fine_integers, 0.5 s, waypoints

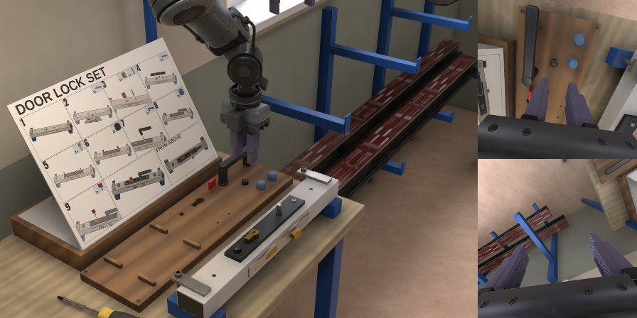R 547 -24 1226, 0 0 -100, 0 100 0, 94. L 365 233 988, 0 1 -100, -93 -36 0, 29. Base. Camera -653 919 1719, 71 -47 -52, -55 -83 0
54687,-2404,122566,1,31409,-15,9400,36550,23276,98836,-25838,17808,111,2859,0,0,0

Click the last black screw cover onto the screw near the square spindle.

54659,-2387,122553,0,31416,0,9400,38024,22251,93915,-25822,17793,54,2859,-12,20,3
